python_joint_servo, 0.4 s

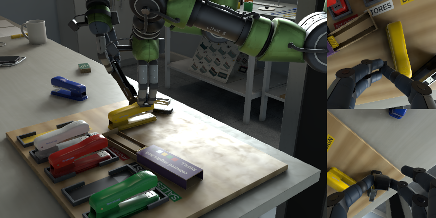R joints 28 2 118 43 -111 126, 420 -321 870, -13 10 -99, -67 -74 2, 31, tips 0 -19 145, 12 41 147, -12 16 149. L joints -40 17 94 33 -96 114, 435 -141 839, 8 6 -100, -40 -91 -9, 0, tips 0 9 145, 12 -6 146, -12 -6 146. Torso joints 588. Camera 873 525 1160, -54 -74 -40, -80 59 -1
right.servo_j([0.497, 0.027, 2.059, 0.758, -1.933, 2.205])
right.gripper.move(0.031)
right.move_thumb(0.000, -0.019, 0.145)
right.move_index(0.012, 0.041, 0.147)
right.move_middle(-0.012, 0.016, 0.149)
left.servo_j([-0.706, 0.294, 1.640, 0.570, -1.672, 1.984])
left.gripper.move(0.000)
left.move_thumb(0.000, 0.009, 0.145)
left.move_index(0.012, -0.006, 0.146)
left.move_middle(-0.012, -0.006, 0.146)
torso.move(0.588)

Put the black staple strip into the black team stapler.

right.servo_j([0.496, 0.027, 2.058, 0.758, -1.931, 2.205])
right.gripper.move(0.016)
right.move_thumb(0.000, -0.009, 0.141)
right.move_middle(-0.012, 0.004, 0.145)
left.servo_j([-0.935, 0.332, 1.604, 0.551, -1.872, 1.706])
left.move_thumb(0.000, 0.001, 0.142)
left.move_index(0.012, 0.000, 0.144)
left.move_middle(-0.012, 0.000, 0.144)
